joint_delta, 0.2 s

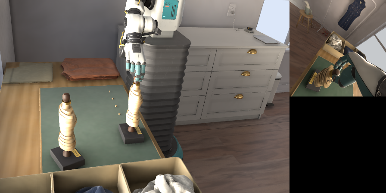R joints 44 16 94 13 -99 5, 591 -331 305, 0 1 -100, 100 -10 0, 17, tips 15 27 124, 24 58 125, 6 61 126, -10 40 59, -21 40 54. Torso joints 382. Base. Camera 1642 -699 822, -82 32 -47, 30 95 11

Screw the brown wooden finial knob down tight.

R510433472302490644485t502523492i498488495m500487494r500501498l500501499 B500500500
